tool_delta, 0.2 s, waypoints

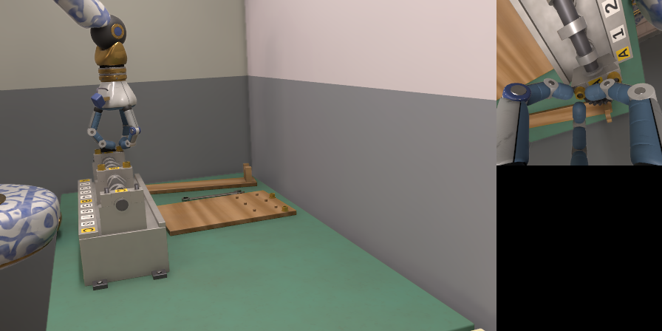R -296 200 1122, 0 100 0, -79 0 61, 18, tips 0 -17 133, 14 9 132, -15 9 132. Base. Camera 353, -1 22 98, 100 4 0

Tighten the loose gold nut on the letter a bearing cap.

R500500502499500418492t500505500i496497500m504498500 B500500500
